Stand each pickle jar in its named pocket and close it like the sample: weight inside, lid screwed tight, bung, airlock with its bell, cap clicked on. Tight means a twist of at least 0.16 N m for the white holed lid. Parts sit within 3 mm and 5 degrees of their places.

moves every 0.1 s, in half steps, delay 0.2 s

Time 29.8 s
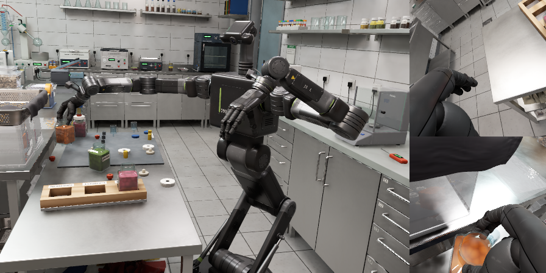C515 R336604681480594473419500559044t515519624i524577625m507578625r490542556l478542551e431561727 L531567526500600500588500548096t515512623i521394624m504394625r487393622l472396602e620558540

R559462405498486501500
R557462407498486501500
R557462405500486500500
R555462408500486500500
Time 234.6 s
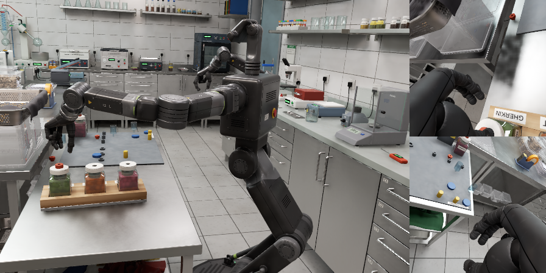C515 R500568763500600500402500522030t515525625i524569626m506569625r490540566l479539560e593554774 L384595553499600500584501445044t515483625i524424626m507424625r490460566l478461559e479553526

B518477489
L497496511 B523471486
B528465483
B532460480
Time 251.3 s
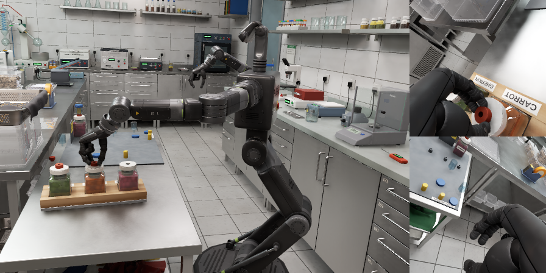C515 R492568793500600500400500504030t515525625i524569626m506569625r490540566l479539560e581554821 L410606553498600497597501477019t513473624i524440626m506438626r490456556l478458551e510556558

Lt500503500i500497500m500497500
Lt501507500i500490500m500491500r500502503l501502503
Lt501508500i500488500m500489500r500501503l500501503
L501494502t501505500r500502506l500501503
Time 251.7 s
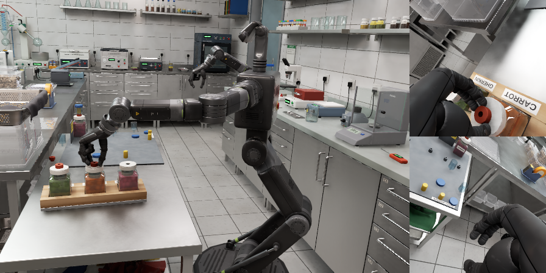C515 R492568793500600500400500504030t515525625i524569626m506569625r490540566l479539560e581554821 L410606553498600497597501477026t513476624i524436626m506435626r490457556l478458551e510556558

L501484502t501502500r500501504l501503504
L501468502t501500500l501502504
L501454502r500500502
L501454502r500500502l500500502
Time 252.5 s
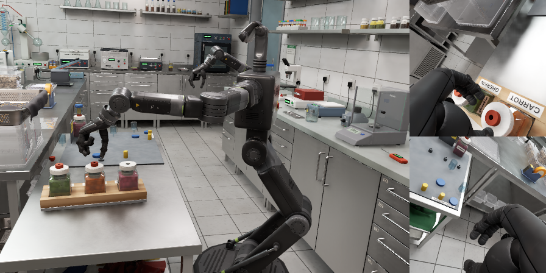C515 R492568793500600500400500504030t515525625i524569626m506569625r490540566l479539560e581554821 L410598553498600497597501477042t515482624i524425626m506425626r490459565l478461559e510555558

L500496500t500501500i500499500m500499500r500501501
L508492498494506502500
L515488493487512504500
L523484487480516504500
L526484484476518505500
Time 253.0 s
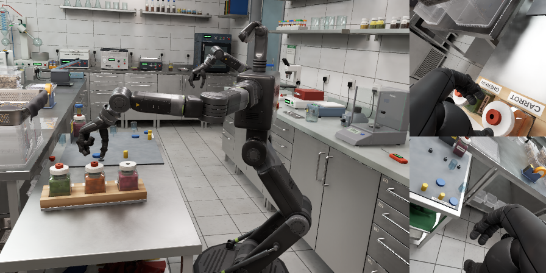C515 R492568793500600500400500504030t515525625i524569626m506569625r490540566l479539560e581554821 L410598552497600495597501474044t515483624i524424626m506424626r490460566l478461560e510555557

L530486482475522508500
L530492482476522510500
L530498482478522509500
L530502482478520511500
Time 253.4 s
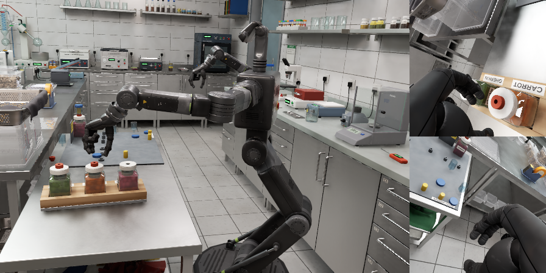C515 R492568793500600500400500504030t515525625i524569626m506569625r490540566l479539560e581554821 L415595548491597479592501461044t515483624i524424626m506424626r490460566l478461560e516553555

L527504485480520510500
L522504489483516507500
L511504495
L504502499496504501500e507506496
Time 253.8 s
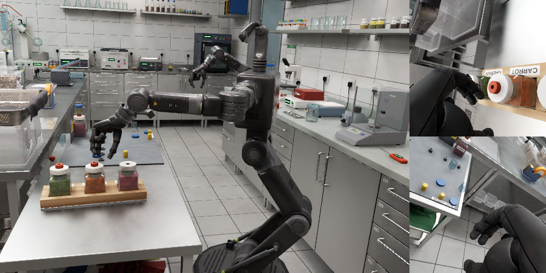C515 R492568793500600500400500504030t515525625i524569626m506569625r490540566l479539560e581554821 L421596544480593468586500449044t515483624i524424626m506424626r490460566l478461560e525552552

hold
hold
hold
B501500497
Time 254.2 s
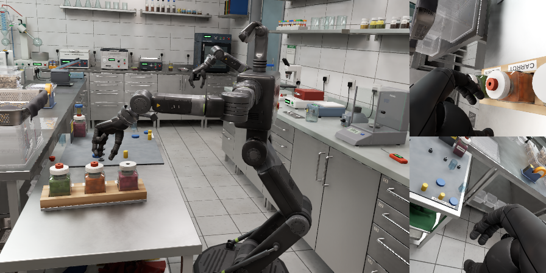C515 R492568793500600500400500504030t515525625i524569626m506569625r490540566l479539560e581554821 L422596544478591465584500447044t515483624i524424626m506424626r490460566l478461560e528552552

B504501487
B509503472
B514504458
B517504447
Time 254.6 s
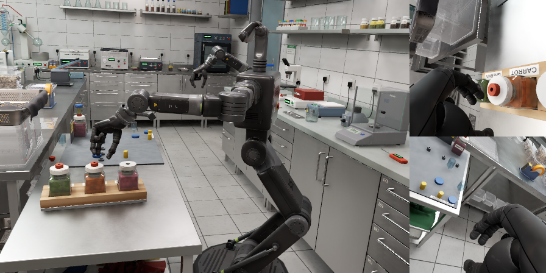C515 R495568795500600500400500506030t515525625i524569626m506569625r490540566l479539560e583554820 L417596547477591466583500444044t515483624i524424626m506424626r490460566l478461560e525552552

L494500502 B520505438
B523505430
B524505427
B524505427
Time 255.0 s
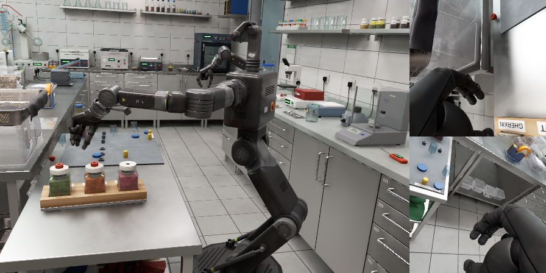C515 R505568805500600500403500523030t515525625i524569626m506569625r490540566l479539560e596554816 L388596574472591470573500431044t515483624i524424626m506424626r490460566l478461560e498552560

B523506430
B521505434
B518504444
B514504456
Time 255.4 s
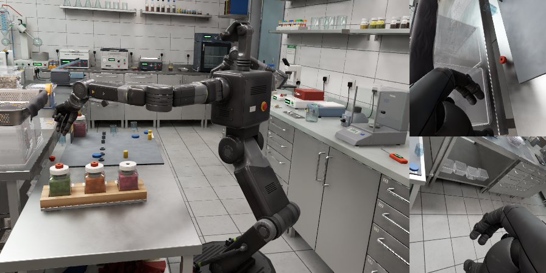C515 R522568816500600500410500543030t515525625i524569626m506569625r490540566l479539560e613554807 L358596616467591477556500417044t515483624i524424626m506424626r490460566l478461560e462552578

B510503468
B506501482
hold
hold
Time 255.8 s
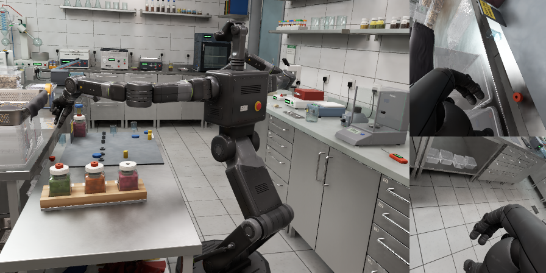C515 R533568821500600500416500554030t515525625i524569626m506569625r490540566l479539560e623554800 L345596642464591481546499411044t515483624i524424626m506424626r490460566l478461560e442552594

hold
hold
hold
hold
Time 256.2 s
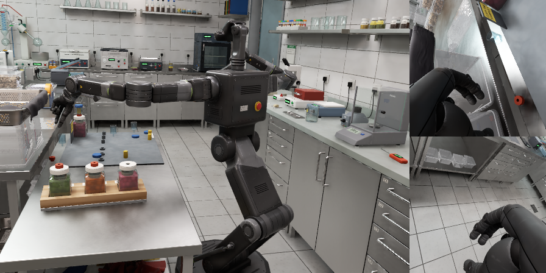C515 R534568821500600500416500554030t515525625i524569626m506569625r490540566l479539560e624554799 L346596642464591481546500411044t515483624i524424626m506424626r490460566l478461560e441552595

hold
hold
L494520508
L484542515
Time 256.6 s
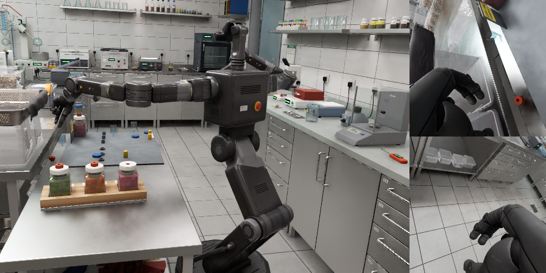C515 R533568821500600500416500554030t515525625i524569626m506569625r490540566l479539560e624554799 L345596642464591481546500411044t515483624i524424626m506424626r490460566l478461560e441552595

L476566524
L471576528
L471584528
L471586528
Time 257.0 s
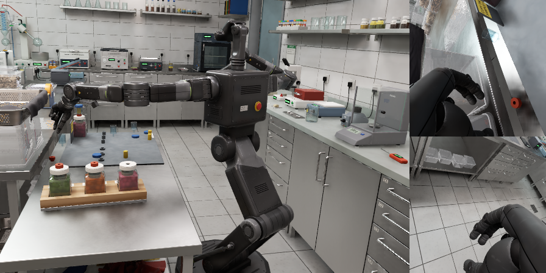C515 R533568821500600500416500554030t515525625i524569626m506569625r490540566l479539560e624554799 L342606645464592481546500411044t515483624i524424626m506424626r490460566l478461560e438553598

L473588527
L475588527
L481572519
L490546509
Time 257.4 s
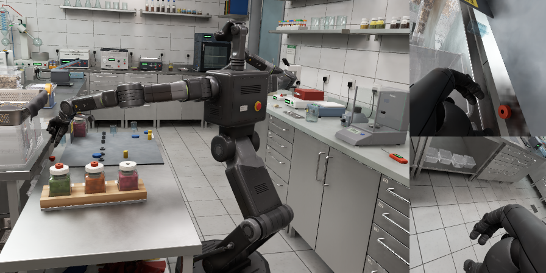C515 R533568821500600500416500554030t515525625i524569626m506569625r490540566l479539560e624554799 L336623650464592481546500411044t515483624i524424626m506424626r490460566l478461560e431556606

L499520502
hold
hold
hold
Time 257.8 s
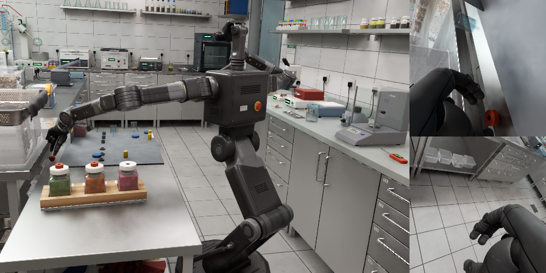C515 R533568821500600500416500554030t515525625i524569626m506569625r490540566l479539560e624554799 L334632652464591481546500411044t515483624i524424626m506424626r490460566l478461560e427560612

hold
L494512495
L489528493
L487534491
L490528495
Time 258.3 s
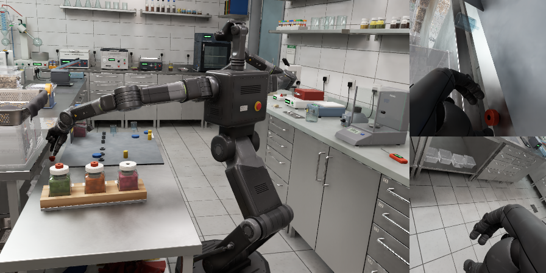C515 R533568821500600500416500554030t515525625i524569626m506569625r490540566l479539560e624554799 L334633652464591481546500411044t515483624i524424626m506424626r490460566l478461560e427560612

L495514497
L500504500501500502500
L500498500
hold
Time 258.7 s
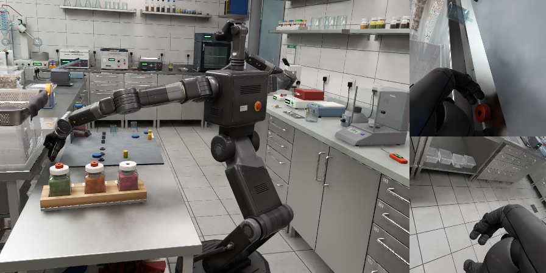C515 R533568821500600500416500554030t515525625i524569626m506569625r490540566l479539560e624554799 L332639650464591481546500411044t515483624i524424626m506424626r490460566l478461560e426563615

hold
Lt500494500i500506500m500506500
hold
Lt500495500i500506500m500506500
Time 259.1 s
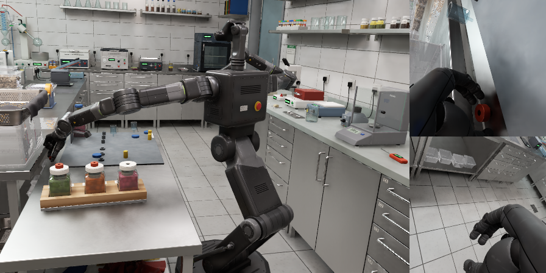C515 R533568821500600500416500554030t515525625i524569626m506569625r490540566l479539560e624554799 L332639650464591482546500411044t515483624i524424626m506424626r490460566l478461560e426564615

Lt500496500i500506500m500506500
Lt500496500i500506500m500506500
Lt500496500i500506500m500506500
Lt500495500i500506500m500506500
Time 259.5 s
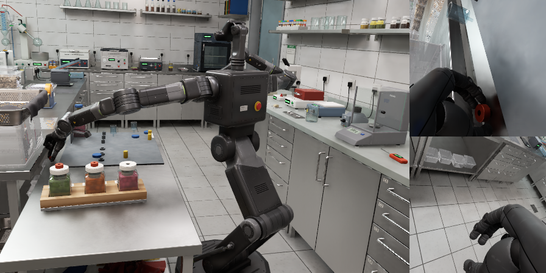C515 R533568821500600500416500554030t515525625i524569626m506569625r490540566l479539560e624554799 L332639650464591482546500411028t515476625i524433626m506433626r490460566l478461560e426564615

Lt500495500i500506500m500506500
Lt500498500m500506500
Li499503499m500502499
Lt501493498i499504498m500502498r500500499l501500499
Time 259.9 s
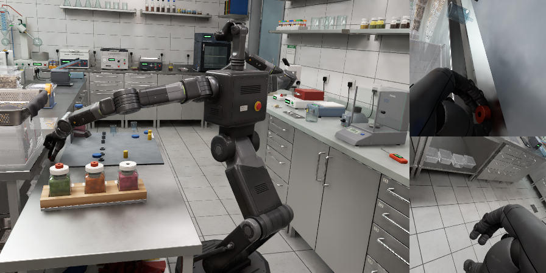C515 R533568821500600500416500554030t515525625i524569626m506569625r490540566l479539560e624554799 L332639650463591482546500411019t515472625i525438626m506439626r490460566l478461560e426564615

Lt501488497i499505498m500503498r500500497l501500497
hold
Lr500500497l501500497
Lt502490498r500500497l501499497
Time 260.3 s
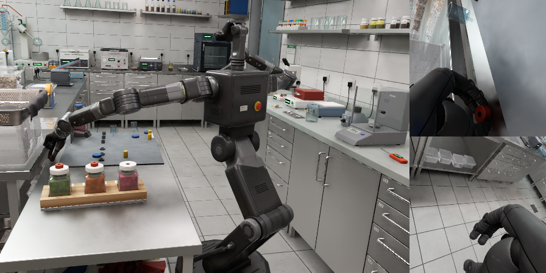C515 R533568821500600500416500554030t515525625i524569626m506569625r490540566l479539560e624554799 L332639650464591482546500411017t514471624i524439626m507440625r490460564l479461558e426564615

Li499506499r500500497
hold
Lm499504498r500499497l500500498
hold
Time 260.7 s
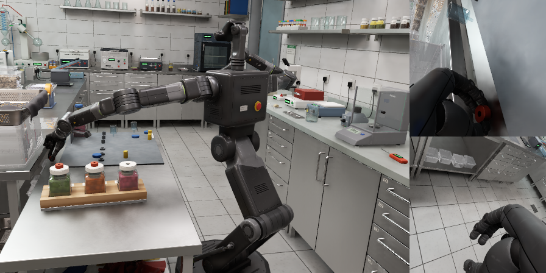C515 R533568821500600500416500554030t515525625i524569626m506569625r490540566l479539560e624554799 L332639650463591482546500411016t514471625i525439626m507440625r490460560l479460554e426564615

hold
Li498507498m500503499r499499498l500499499
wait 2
Lt503491498r500499499l500499499
L501496502
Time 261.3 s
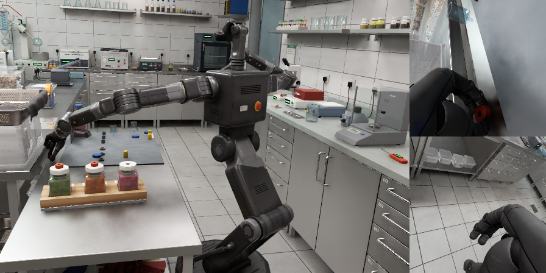C515 R533568821500600500416500554030t515525625i524569626m506569625r490540566l479539560e624554799 L332639650464591482546500411016t514471625i524439626m506441625r490459557l479459552e426563615

L501492502
L501486502
L502478499
L502470501
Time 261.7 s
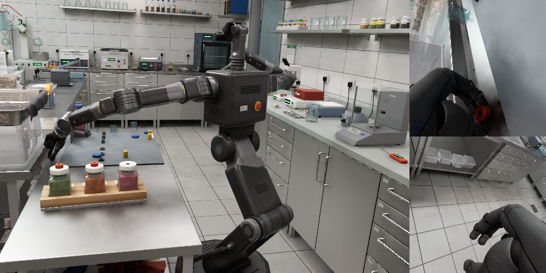C515 R533568821500600500416500554030t515525625i524569626m506569625r490540566l479539560e624554799 L332638650463591482546500411016t515471625i524439626m506441625r490458556l478458551e426563615

L501464502
L501468502
hold
hold
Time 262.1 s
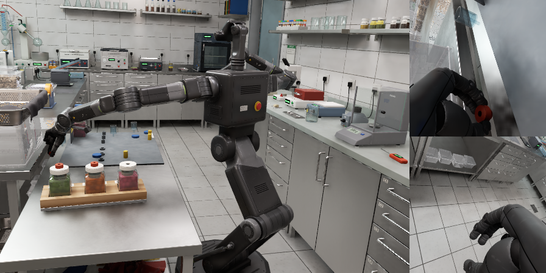C515 R533568821500600500416500554030t515525625i524569626m506569625r490540566l479539560e624554799 L332633650463591482546500411016t515471625i524439626m506441625r490458556l478458551e426561613

L501498502
hold
L502494501
L512474507501502498500t501491497i499507497m500502499r500499499
L525452513501504498500
L538430522503508495500
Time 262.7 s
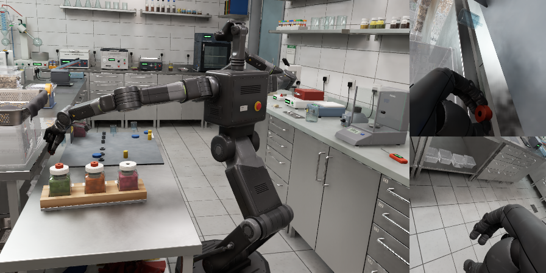C515 R533568821500600500416500554030t515525625i524569626m506569625r490540566l479539560e624554799 L332631650464591482546500411016t515471625i524439626m506441625r490458556l478458551e427561613

L547418525503510495500
L555414529504510493500
L557416530504510493500
L561422534504512493500
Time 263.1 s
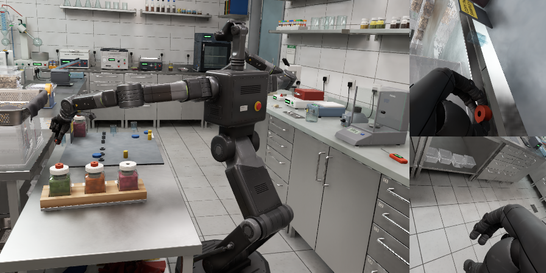C515 R533568821500600500416500554030t515525625i524569626m506569625r490540566l479539560e624554799 L340617655465593485541501409016t514471624i525439625m506441625r490457556l478458551e431556606

L563430535504514493500
L558440532504512493500
L551454528504510493500
L531474518
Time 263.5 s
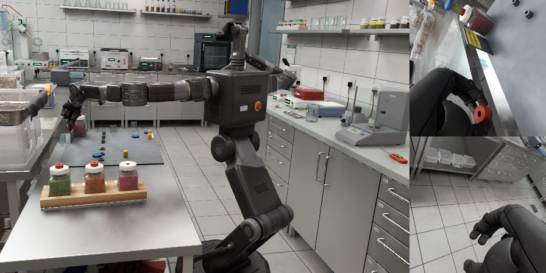C515 R533568821500600500416500554030t515525625i524569626m506569625r490540566l479539560e624554799 L352603661468594490533501406016t514471624i525439625m506441625r490457556l478458551e436553600

hold
L501498502
hold
hold
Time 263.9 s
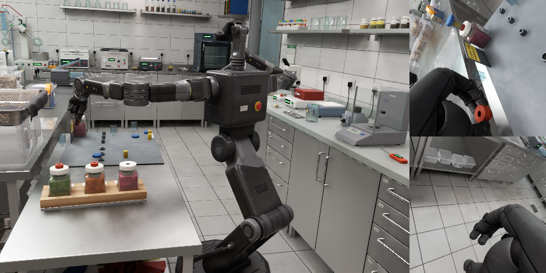C515 R533568821500600500416500554030t515525625i524569626m506569625r490540566l479539560e624554799 L357598664471595492530502405016t514471624i525439625m506441625r490457556l478458551e438552598

B498500503
B492498513
B484496528
L505494496500500500500 B476494542
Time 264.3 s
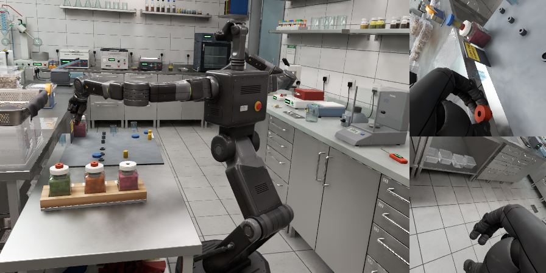C515 R533568821500600500416500554030t515525625i524569626m506569625r490540566l479539560e624554799 L357599663471595492530502405016t514471624i525439625m506441625r490457556l478458551e438552598

L509492495 B469492554
B463490564
B460488570
B459488573
